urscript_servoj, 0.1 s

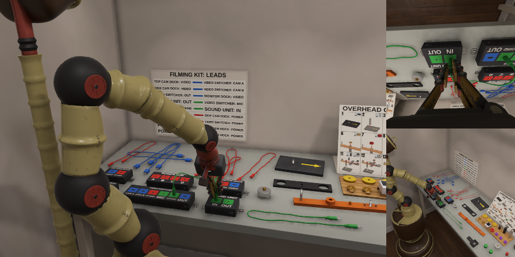R joints 21 -33 32 129 25 30 -48, 403 -81 893, 46 5 -89, -12 99 -1, 10. Torso joints 20. Base. Camera -564 -446 1489, 86 40 -33, 41 -91 -4
servoj([0.3702, -0.5824, 0.5602, 2.2593, 0.4442, 0.5157, -0.8415])
rq_move(235)
set_torso([0.020])
set_base([0.000, 0.000, 0.0000])

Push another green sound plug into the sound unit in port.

servoj([0.3726, -0.5714, 0.5577, 2.2540, 0.4336, 0.5312, -0.8372])
rq_move(252)
set_base([0.000, 0.000, -0.0001])
